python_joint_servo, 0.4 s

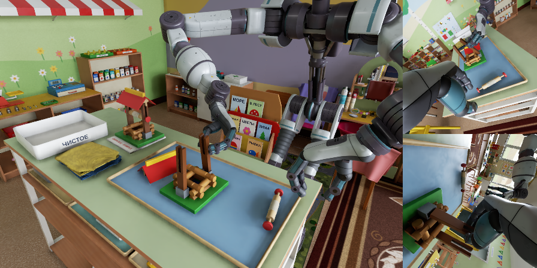R joints 109 49 -123 121 -27 -34 28, 696 -67 168, 94 3 -34, -8 99 -12, 22, tips 20 37 152, 29 79 154, 6 80 154. L joints 62 50 -35 95 88 -80 -47, 701 281 181, 0 0 -100, -26 96 0, 37, tips 22 -29 153, 30 -87 155, 6 -87 155. Torso joints 495. Camera 1239 387 563, -67 -60 -44, -67 74 1
right.servo_j([1.895, 0.857, -2.144, 2.110, -0.469, -0.592, 0.484])
right.gripper.move(0.022)
right.move_thumb(0.020, 0.037, 0.152)
right.move_index(0.029, 0.079, 0.154)
right.move_middle(0.006, 0.080, 0.154)
left.servo_j([1.089, 0.865, -0.610, 1.655, 1.541, -1.388, -0.819])
left.gripper.move(0.037)
left.move_thumb(0.022, -0.029, 0.153)
left.move_index(0.030, -0.087, 0.155)
left.move_middle(0.006, -0.087, 0.155)
torso.move(0.495)

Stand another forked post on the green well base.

right.servo_j([1.772, 0.925, -2.028, 2.089, -0.618, -0.563, 0.623])
right.gripper.move(0.007)
right.move_thumb(0.024, 0.064, 0.143)
right.move_index(0.029, 0.061, 0.148)
right.move_middle(0.007, 0.070, 0.151)
left.servo_j([1.088, 0.865, -0.610, 1.651, 1.543, -1.388, -0.823])
left.move_thumb(0.022, -0.028, 0.153)
left.move_index(0.030, -0.086, 0.155)
